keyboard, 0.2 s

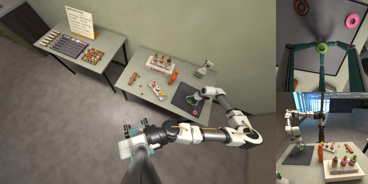R 568 992 284, 0 100 0, -75 0 -67, 39, tips 0 -26 199, 22 13 199, -23 13 199. Base. Camera 1038, -1 93 37, 100 1 0

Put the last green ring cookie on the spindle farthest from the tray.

> a39 r16 w21 x15
